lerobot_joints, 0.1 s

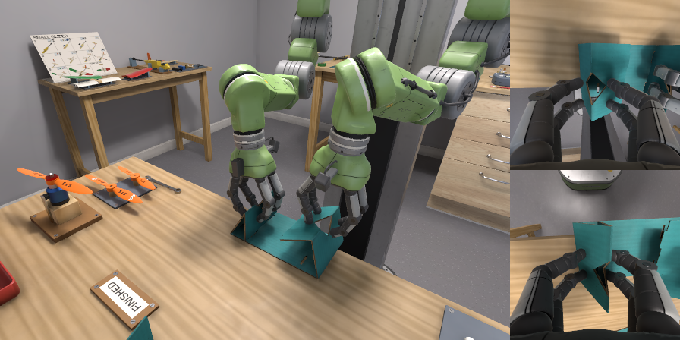R joints -10 -7 47 64 144 126 59, 495 -86 37, 1 14 -99, 2 99 14, 22, tips 19 -20 145, 18 18 144, -18 19 144, -18 -21 145. L joints -16 -9 56 61 135 135 -125, 485 62 77, 0 -9 -100, -3 -100 9, 34, tips 18 25 147, 18 -25 146, -18 -25 147, -18 26 147. Torso joints 789. Base. Camera 920 199 418, -72 -50 -48, -57 82 1
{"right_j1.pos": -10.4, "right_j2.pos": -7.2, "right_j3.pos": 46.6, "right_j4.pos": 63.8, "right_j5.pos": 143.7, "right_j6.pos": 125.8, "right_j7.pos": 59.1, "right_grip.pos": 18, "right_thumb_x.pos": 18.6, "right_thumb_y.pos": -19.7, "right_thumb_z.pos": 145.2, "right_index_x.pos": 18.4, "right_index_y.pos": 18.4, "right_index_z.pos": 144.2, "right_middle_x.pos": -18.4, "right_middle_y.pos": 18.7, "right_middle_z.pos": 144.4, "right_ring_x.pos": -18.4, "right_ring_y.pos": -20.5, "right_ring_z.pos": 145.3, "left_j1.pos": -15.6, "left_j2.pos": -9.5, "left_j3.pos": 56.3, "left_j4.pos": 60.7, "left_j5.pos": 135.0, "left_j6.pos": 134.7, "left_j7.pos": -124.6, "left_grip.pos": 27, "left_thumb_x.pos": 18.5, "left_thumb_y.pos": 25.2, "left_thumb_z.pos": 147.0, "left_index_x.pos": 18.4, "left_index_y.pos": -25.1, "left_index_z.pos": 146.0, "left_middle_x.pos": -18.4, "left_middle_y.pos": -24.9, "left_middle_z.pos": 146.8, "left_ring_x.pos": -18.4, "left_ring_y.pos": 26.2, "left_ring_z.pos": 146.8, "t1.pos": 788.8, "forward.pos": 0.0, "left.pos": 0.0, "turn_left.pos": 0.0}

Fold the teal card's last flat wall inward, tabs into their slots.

{"right_j1.pos": -10.2, "right_j2.pos": -7.0, "right_j3.pos": 45.6, "right_j4.pos": 63.5, "right_j5.pos": 144.6, "right_j6.pos": 124.8, "right_j7.pos": 59.7, "right_grip.pos": 6, "right_thumb_x.pos": 18.5, "right_thumb_y.pos": -9.6, "right_thumb_z.pos": 141.6, "right_index_x.pos": 18.4, "right_index_y.pos": 4.0, "right_index_z.pos": 139.6, "right_middle_x.pos": -18.4, "right_middle_y.pos": 2.4, "right_middle_z.pos": 138.7, "right_ring_x.pos": -18.4, "right_ring_y.pos": -2.7, "right_ring_z.pos": 138.7, "left_j1.pos": -17.5, "left_j2.pos": -8.8, "left_j3.pos": 56.2, "left_j4.pos": 59.3, "left_j5.pos": 131.7, "left_j6.pos": 134.7, "left_j7.pos": -123.6, "left_grip.pos": 27, "left_thumb_x.pos": 18.4, "left_thumb_y.pos": 25.0, "left_thumb_z.pos": 146.5, "left_index_x.pos": 18.4, "left_index_y.pos": -24.7, "left_index_z.pos": 145.6, "left_middle_x.pos": -18.4, "left_middle_y.pos": -24.9, "left_middle_z.pos": 146.7, "left_ring_x.pos": -18.4, "left_ring_y.pos": 25.2, "left_ring_z.pos": 146.5, "t1.pos": 788.2, "forward.pos": -0.1, "left.pos": -0.1, "turn_left.pos": 0.0}
